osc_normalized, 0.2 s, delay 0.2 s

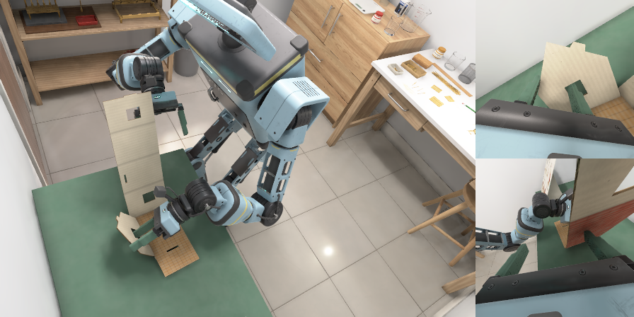R 403 84 1007, 24 88 -40, 97 -26 0, 110. L 604 277 885, 88 -9 -46, -39 -67 -63, 54. Base. Camera 765 608 1759, -51 -36 -78, -76 61 22

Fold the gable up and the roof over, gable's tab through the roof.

[-0.015, 0.184, 0.066, -0.046, 0.011, 0.081, -1.00, -0.073, 0.010, 0.015, -0.041, -0.197, -0.038, 0.22, 0.000, 0.000, 0.000]
